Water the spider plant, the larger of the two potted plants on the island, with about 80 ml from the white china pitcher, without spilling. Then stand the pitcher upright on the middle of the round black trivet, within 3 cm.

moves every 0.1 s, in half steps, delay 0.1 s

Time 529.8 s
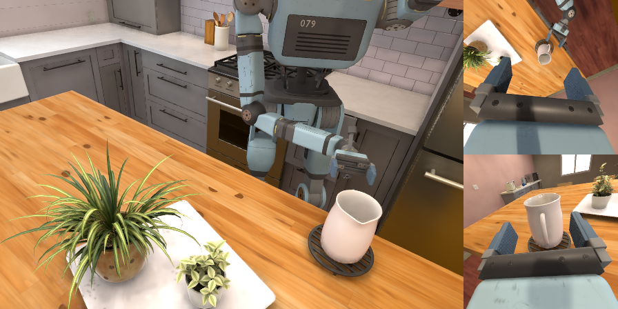C534 R596626422476486404403500524094e533637533 L567512454500600500600500501094e662482479

hold
hold
hold
hold
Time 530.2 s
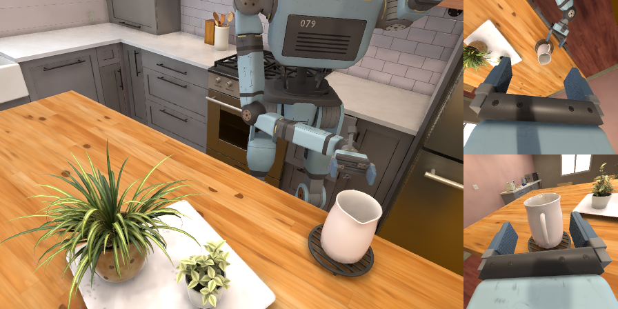C534 R596626422476486404403500524094e533637533 L567512454500600500600500501094e662482479

done
